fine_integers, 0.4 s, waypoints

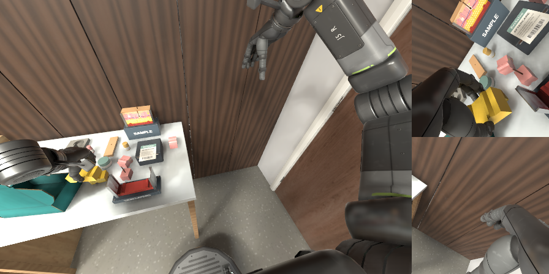R 523 -293 1283, 0 0 -100, 100 0 0, 96, tips 15 -12 123, 21 106 124, 4 106 125, -13 107 122, -28 104 102. L 441 326 1015, 3 26 -96, -99 14 0, 38, tips 15 -20 124, 24 -73 125, 6 -73 125, -10 -43 56, -22 -42 51. Base. Camera 79 -19 1434, 71 -18 -68, -24 -97 0
52337,-29343,128272,-22212,-22208,5,9600,1495,-1202,12307,2112,10563,12425,395,10632,12533,-1254,10667,12163,-2814,10435,10223,44051,32609,101469,-19251,22100,2591,3849,1503,-1956,12416,2365,-7282,12525,632,-7328,12529,-979,-4273,5571,-2211,-4169,5061,0,0,0

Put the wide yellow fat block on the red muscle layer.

52317,-29354,128305,-22208,-22207,-10,9600,1492,-1200,12307,2112,10562,12425,393,10631,12533,-1256,10666,12164,-2815,10434,10224,43494,28002,102895,-10168,27108,1379,2348,1700,-4240,11828,2252,-6083,12248,580,-6233,12221,-996,-4252,5594,-2160,-4129,5126,0,-9,0
